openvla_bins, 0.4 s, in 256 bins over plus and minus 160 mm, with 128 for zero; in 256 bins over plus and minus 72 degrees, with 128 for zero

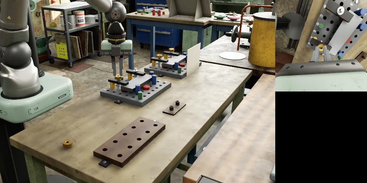R -75 -74 1139, 2 91 40, 100 0 -3, 13. Base. Camera 483, -2 -91 -40

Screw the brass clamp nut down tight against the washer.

128 130 129 127 76 105 30 128 128 128
